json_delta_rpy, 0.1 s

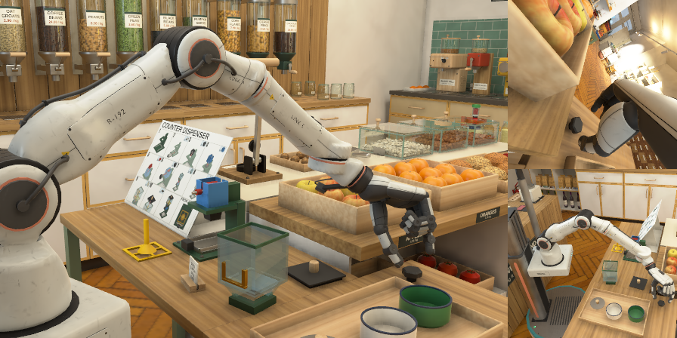R 796 -343 68, -9 -46 -88, 86 -49 16, 43, tips 21 22 177, 21 111 179, 9 62 105, -14 57 93, -31 55 85. Base. Camera -333 -707 515, 79 57 -23, 58 -81 1

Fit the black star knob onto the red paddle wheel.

{"arm": {"position": {"x": 0.0, "y": 0.2, "z": -4.9}, "rotation": {"roll": 0.0, "pitch": 0.0, "yaw": -0.5}, "grip": 0.26, "index": {"index_x": 0.0, "index_y": -1.3, "index_z": 0.0}}}
